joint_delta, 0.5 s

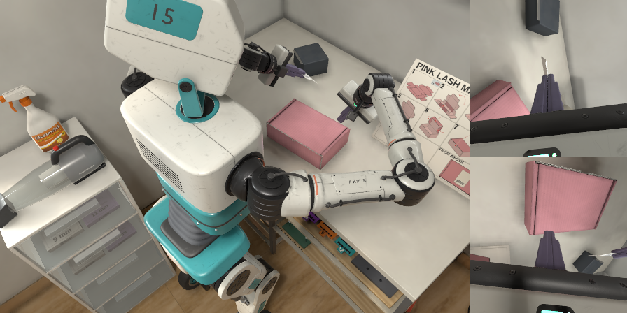R joints 82 41 -81 92 93 -69 49, 540 -105 143, 15 42 -90, -3 91 42, 0. L joints 94 43 -104 116 35 -61 -10, 591 119 180, 77 -17 -62, 60 -15 79, 0. Torso joints 366. Base. Camera -260 -551 1081, 37 50 -78, 72 -69 -9

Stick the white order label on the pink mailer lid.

R497500502500497500500501 L431296488578357186740501 T501 B500500500
